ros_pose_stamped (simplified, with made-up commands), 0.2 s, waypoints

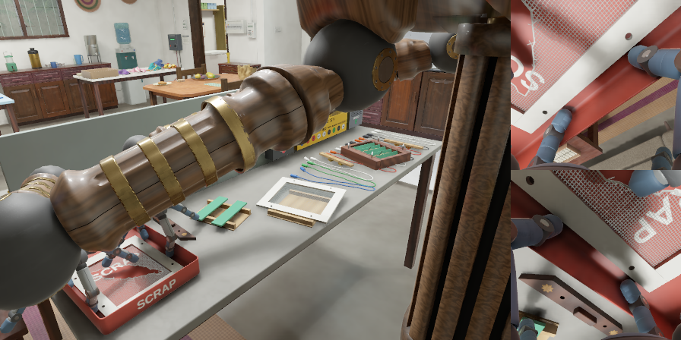R 621 319 823, 0 -1 -100, 100 4 0, 105, tips 0 -63 179, 146 0 157, 0 62 179, -146 0 158. L 570 552 823, 0 2 -100, -100 -7 0, 103, tips 0 62 179, 146 0 157, 0 -60 179, -143 0 160. Base. Camera -174 692 1397, 65 -65 -39, -71 -70 -3
right_pose: {position: {x: 0.6214, y: 0.3186, z: 0.8233}, orientation: {x: 0.693, y: 0.721, z: -0.005, w: 0.005}}
right_gripper: {position: 0.1054}
right_thumb: {thumb_x: 0.0000, thumb_y: -0.0633, thumb_z: 0.1792}
right_index: {index_x: 0.1459, index_y: 0.0001, index_z: 0.1575}
right_middle: {middle_x: 0.0004, middle_y: 0.0617, middle_z: 0.1786}
right_ring: {ring_x: -0.1458, ring_y: -0.0001, ring_z: 0.1577}
left_pose: {position: {x: 0.5703, y: 0.5519, z: 0.8234}, orientation: {x: -0.733, y: 0.680, z: 0.008, w: 0.007}}
left_gripper: {position: 0.1027}
left_thumb: {thumb_x: 0.0000, thumb_y: 0.0618, thumb_z: 0.1787}
left_index: {index_x: 0.1457, index_y: 0.0001, index_z: 0.1574}
left_middle: {middle_x: 0.0001, middle_y: -0.0605, middle_z: 0.1790}
left_ring: {ring_x: -0.1435, ring_y: 0.0002, ring_z: 0.1599}
base: {forward: 0.0000, left: 0.0000, turn_left: 0.000}

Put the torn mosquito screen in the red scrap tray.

right_pose: {position: {x: 0.6216, y: 0.3182, z: 0.8231}, orientation: {x: 0.694, y: 0.720, z: -0.005, w: 0.005}}
right_gripper: {position: 0.1000}
right_thumb: {thumb_x: 0.0000, thumb_y: -0.0602, thumb_z: 0.1789}
right_index: {index_x: 0.1460, index_y: 0.0001, index_z: 0.1574}
right_middle: {middle_x: -0.0005, middle_y: 0.0596, middle_z: 0.1786}
left_pose: {position: {x: 0.5704, y: 0.5520, z: 0.8227}, orientation: {x: -0.734, y: 0.679, z: 0.008, w: 0.007}}
left_gripper: {position: 0.1000}
left_thumb: {thumb_x: 0.0000, thumb_y: 0.0599, thumb_z: 0.1787}
left_index: {index_x: 0.1453, index_y: 0.0001, index_z: 0.1579}
left_middle: {middle_x: -0.0002, middle_y: -0.0603, middle_z: 0.1790}
left_ring: {ring_x: -0.1467, ring_y: 0.0002, ring_z: 0.1567}
base: {forward: 0.0000, left: 0.0001, turn_left: 0.000}
